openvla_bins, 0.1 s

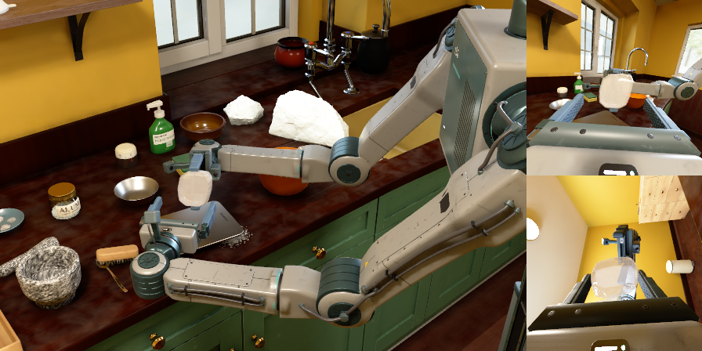R -152 26 1337, -4 36 -93, 0 93 36, 82. L -167 65 1282, 20 -58 79, 98 8 -19, 110. Camera 909, -1 -86 -52

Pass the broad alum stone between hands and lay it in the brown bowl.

128 128 128 128 128 128 167 128 128 128 128 129 128 255
